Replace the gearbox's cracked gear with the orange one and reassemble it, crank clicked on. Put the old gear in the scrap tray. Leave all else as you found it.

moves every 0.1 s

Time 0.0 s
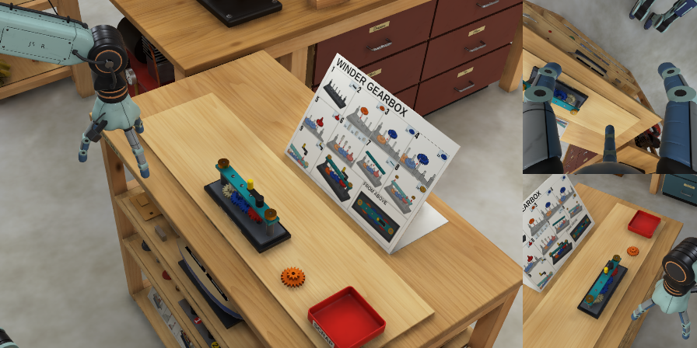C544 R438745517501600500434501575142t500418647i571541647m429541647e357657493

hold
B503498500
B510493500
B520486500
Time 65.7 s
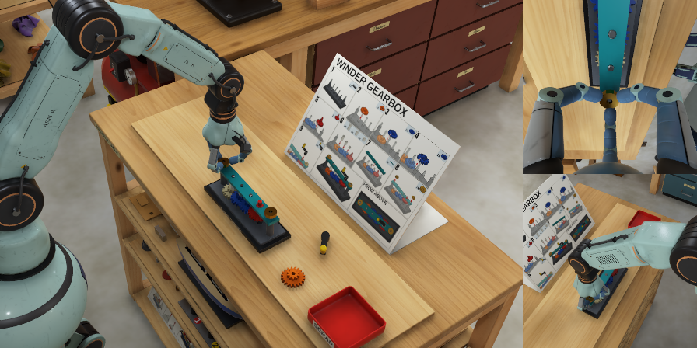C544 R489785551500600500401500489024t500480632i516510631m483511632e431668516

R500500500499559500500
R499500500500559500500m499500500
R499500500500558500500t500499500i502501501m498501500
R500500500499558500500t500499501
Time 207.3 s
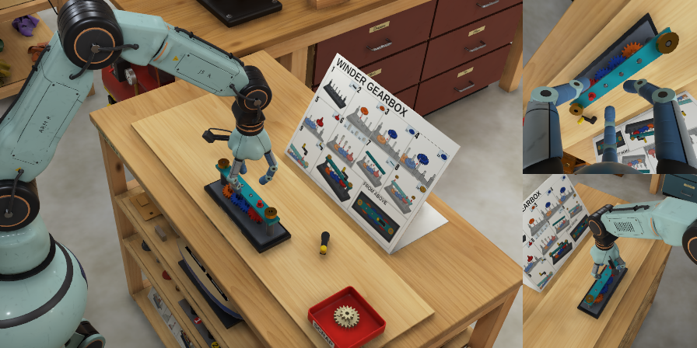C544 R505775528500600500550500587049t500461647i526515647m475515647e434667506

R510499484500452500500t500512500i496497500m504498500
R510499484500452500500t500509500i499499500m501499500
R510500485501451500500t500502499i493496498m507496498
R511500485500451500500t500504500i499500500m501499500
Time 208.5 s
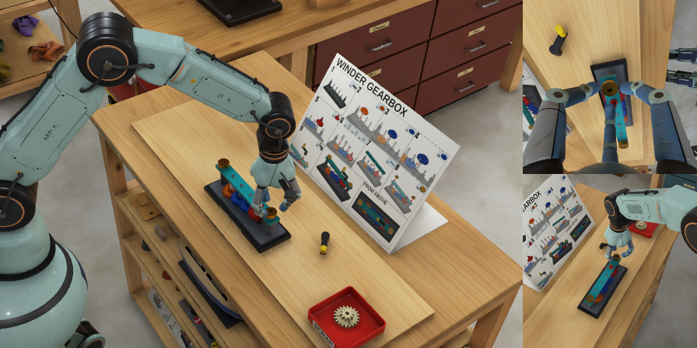C544 R517778509500600500401500511036t500474647i522513646m478513646e442671500

R501514499
R500509500500499500500
hold
hold
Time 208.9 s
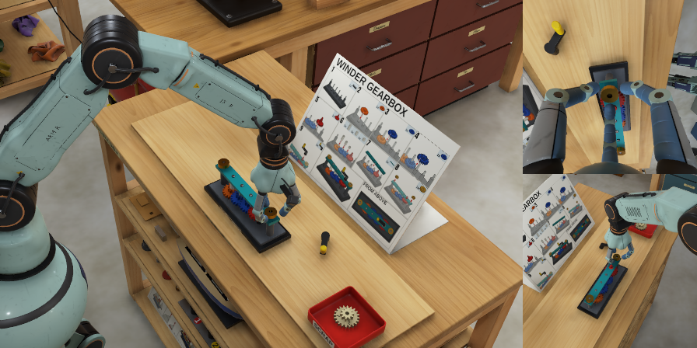C544 R517781509500600500400500509036t500474647i522513646m478513646e444672500

hold
R501500500500502500500t500505500i496498500m504498500
R501500500500503500500
R500500500500504500500t500505500i496498500m504498500
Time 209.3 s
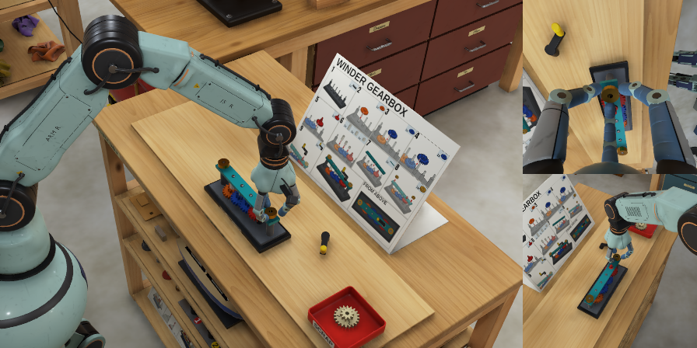C544 R517781509500600500401500512029t500478647i519511646m481511646e444672500

R499500500500507500500t500504500i496497500m504498500
R499500500500527500500t500504498i496497498m504497498
R500500500500548500500t500507497i491495496m509494496
R500500500500556500500t500509496i489494494m511493494
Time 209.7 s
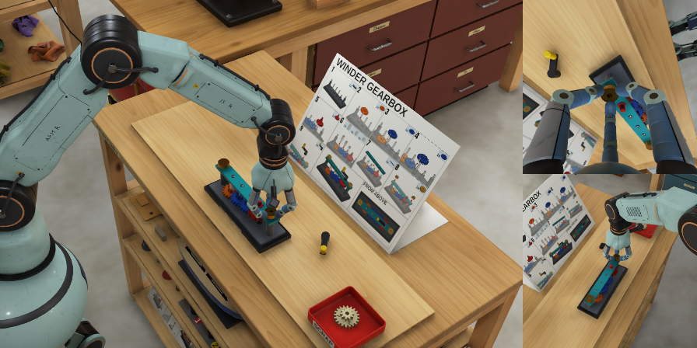C544 R517781509500600500413500549022t500481646i517509646m483511646e444672500

R500500500499558500500t500509496i488495494m512491493
R500500501499559500500t500509496i487494494m513490493
R500501501500559500500t500504498i494499498m507493496
R500503500500559500500t500498501i497500499m502498499
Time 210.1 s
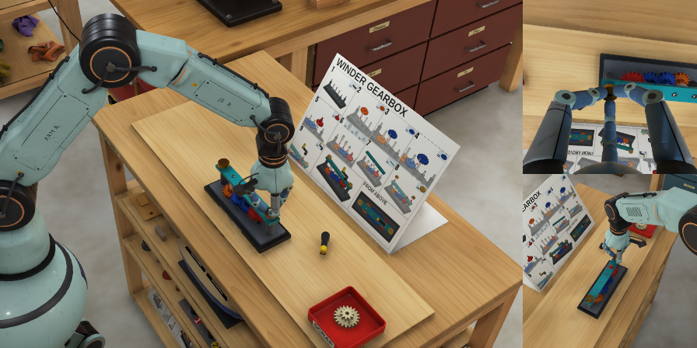C544 R517781509501600500494500600014t500487643i514506644m486508644e443672500

R500503500500559501500t500499501i496500499m504498499
R500503500500559501500i495499498m505497498
R500503500500558501500t500501499i494499497m506496497
R500503501500558500500i493498496m507496496
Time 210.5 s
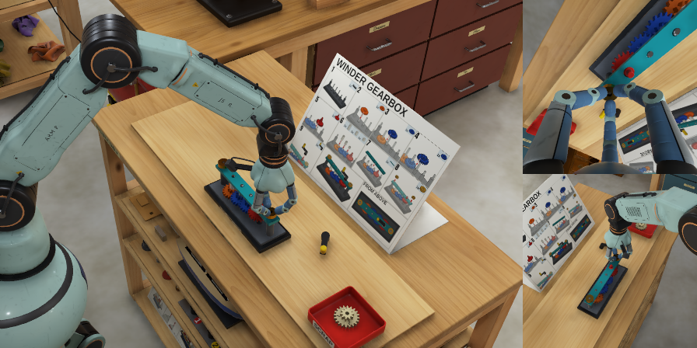C544 R517781509500600500574500567014t500486643i514506644m486508644e443672500

R500503501499559500500t500502499i492498496m508495496
R500503500500559501500t500504499i491497496m509495496
R500503500500559501500i490497496m510494495
R500503501500559500500t500505498i489496495m511494494
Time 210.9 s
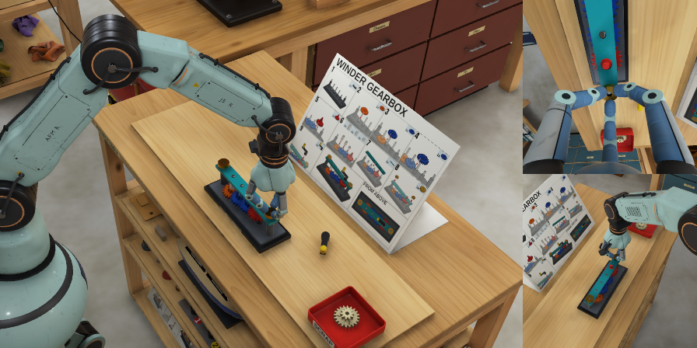C544 R517781509500600500599500484014t500486644i514506644m486508645e444672500

R500503501500558500500
R500503501500558500500
R501503501500559501500
R501503500500560501500
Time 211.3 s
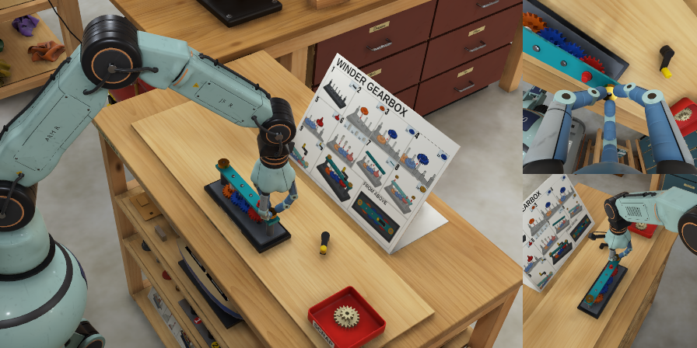C544 R517781509500600500550500413014t500486644i514506644m486508645e444672500

R501503500499559500500
R501503500499559500500
R501503500500559500500
R501503500500559500500
